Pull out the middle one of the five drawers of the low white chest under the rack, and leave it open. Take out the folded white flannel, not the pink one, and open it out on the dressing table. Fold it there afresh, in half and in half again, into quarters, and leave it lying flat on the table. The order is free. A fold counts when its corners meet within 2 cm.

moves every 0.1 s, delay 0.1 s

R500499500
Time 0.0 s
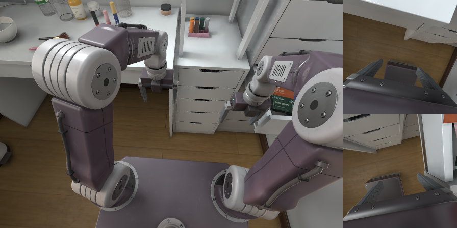C559 R568639325500600500600500491110e554538272 L490634348500600500600500491110e468543293

R500487500 L504505501503503502500
R501468501501501500500 L510513503507508506500
R503456502503503500500 L515519504509512508500
R505453505504504499500 L517520505510513509500
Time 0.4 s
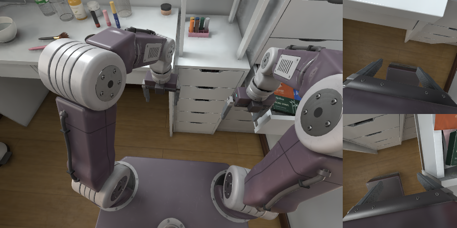C559 R568630325500600501600500490110e553537269 L493638349495600506599506484110e469543293

R509453506505506499500 L517520506511513508500
R513454504505508499500 L517520506511513508500
R519458498506511499500 L517520505510513508500
R526463493506513499500 L517519505510513508500
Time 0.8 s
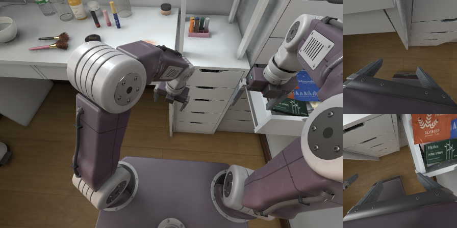C559 R573611327502600509598500481110e551537262 L500647352485596523592522468110e477545294

R530467489505515498500 L517519505510514508500
R532470487504516498500 L517519505510514508500
R524479489503512498500 L517520506511513508500
R512491494502506499500 L518519506511513508500
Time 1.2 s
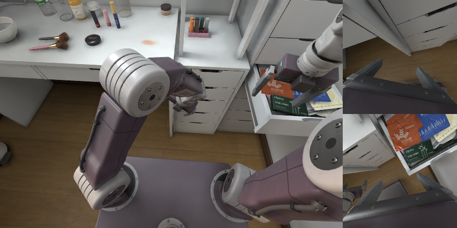C559 R585598323506599515592501461110e549537258 L507655354479589540581539455110e486550295

L518519506510513508500
L518519507510513508500
R499499500 L519519507511513508500
L519518508511513509497
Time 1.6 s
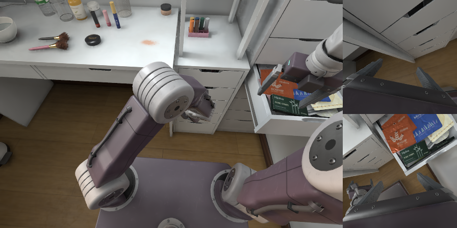C559 R586597322507598516591501458110e549537257 L515664357478579557566555449110e497557296

L519518508510514509500
L519518508510514508496
L519518509510513508500
L519518509511513508500
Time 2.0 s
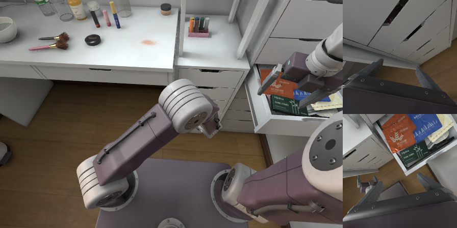C559 R586597322507598516591500458110e549537257 L524672360481567572547570447106e508569296

L519518509511513508500
L520518508511514508497
L520518509510514508500
L520518509510514508500
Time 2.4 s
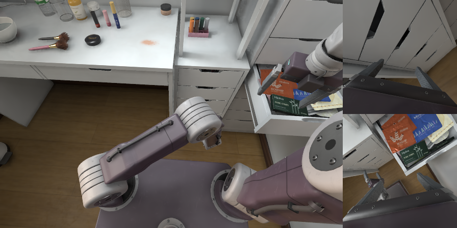C559 R586597322507598516591500458110e549537257 L532680363489553584528583451103e517583296

L520517509511513509500
L520517508511513509497
L520518507510513509500
L520518508510514508500
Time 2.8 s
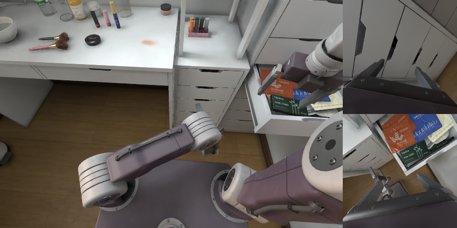C559 R586597322507598516591500458110e549537257 L541688367500539592508592461100e521599295

L514513506508510506500
L505505503504505503500
hold
hold
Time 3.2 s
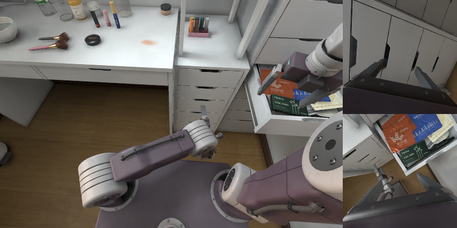C559 R586597322507598516591500458110e549537257 L546693368508531595497595469100e522611295

L499499501
hold
hold
L499499500
L499498500
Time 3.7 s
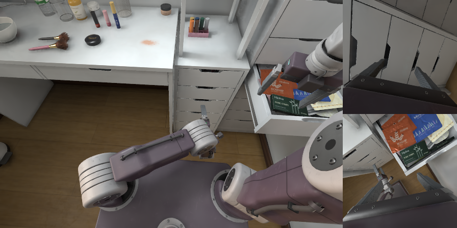C559 R586597322507598516591500458110e549537257 L546693368508531595497595469100e522611296

R498499500
hold
hold
L500500502
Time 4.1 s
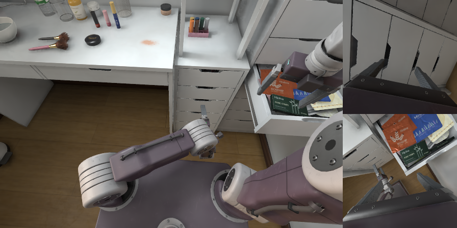C559 R586597322507598516591500458110e549537257 L546692368508531595497595469100e522611296

L501504512
L502507522
L503508526
L503508525
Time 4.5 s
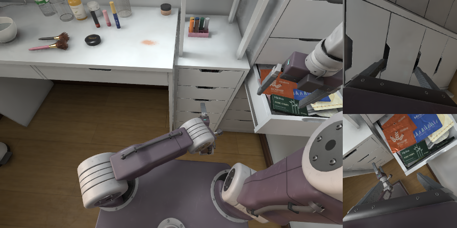C559 R586597322507598516591500458110e549537257 L547694375508531595497595469100e520614298

R500499499 L502507522
L501505518
L501504515
L501503512499500500497
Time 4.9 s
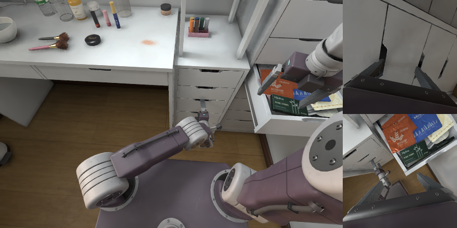C559 R586597322507598516591500458110e549537257 L548697383508531595497595469100e517620303

L500503503492500500500
L499501495485500501500
L499499490482500501500
L499498487481500501491
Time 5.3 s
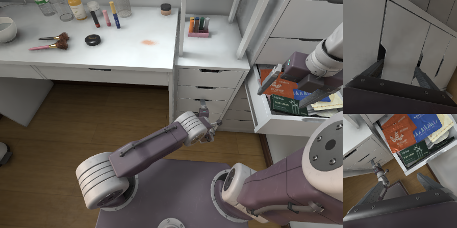C559 R586597322507598516591500458110e549537257 L548699384508544589496590456097e516615305

L498497482481500502500
R499499500 L497499473480500502488
L496498466480500502500
L496499461480500502486
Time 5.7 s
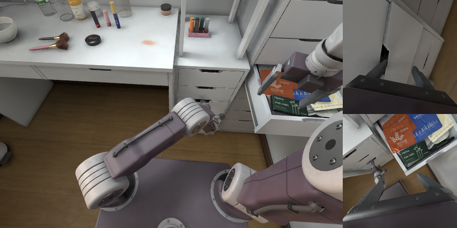C559 R586597322507598516591500458110e549537257 L548695377507566575494575434080e515599307

L496497459480500502500
L496499456479500501489
L496497451480500501500
L495499447482500501493
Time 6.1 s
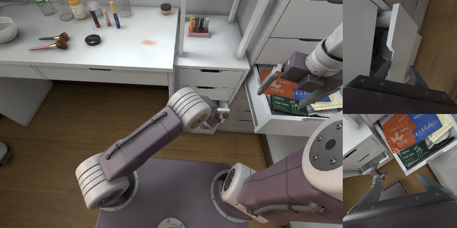C559 R586597322507598516591500458110e549537257 L546692362505584554493554416059e513585304

L495498444484500501500
L495499444486500501494
L495499443487500501500
L495500443487500501494
